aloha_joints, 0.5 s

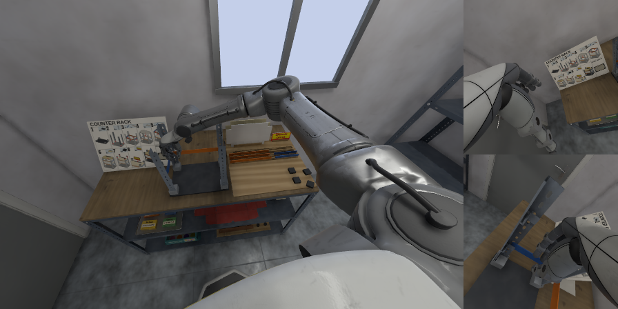R joints 82 35 -91 87 93 -32 -7, 687 33 1055, 0 1 -100, 30 96 1, 13, tips 16 36 135, 25 65 135, 7 65 135, -11 66 132. L joints 44 96 -8 121 90 -86 42, 537 443 1433, 0 0 -100, -100 0 0, 104, tips 9 10 133, 25 -112 135, 7 -113 135, -11 -113 131. Torso joints 901. Base. Head -23 47. Camera 131 -27 1599, 63 -27 -73, -39 -92 0
[0.762, 1.669, -0.139, 2.106, 1.578, -1.508, 0.737, 1.00, 0.009, 0.010, 0.133, 0.025, -0.112, 0.135, 0.007, -0.113, 0.135, -0.011, -0.113, 0.131, 1.425, 0.608, -1.590, 1.521, 1.624, -0.562, -0.128, 0.12, 0.016, 0.036, 0.135, 0.025, 0.065, 0.135, 0.007, 0.065, 0.135, -0.011, 0.066, 0.132, 0.901, 0.000, 0.000, 0.000, -0.397, 0.819]

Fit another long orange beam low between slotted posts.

[0.771, 1.671, -0.149, 2.101, 1.580, -1.508, 0.734, 1.00, 0.009, 0.010, 0.133, 0.025, -0.112, 0.135, 0.007, -0.113, 0.135, -0.011, -0.113, 0.131, 1.449, 0.930, -1.681, 1.888, 1.264, -0.586, 0.463, 0.12, 0.016, 0.035, 0.135, 0.025, 0.065, 0.135, 0.007, 0.066, 0.136, -0.011, 0.065, 0.132, 0.899, 0.000, 0.000, 0.000, -0.400, 0.820]
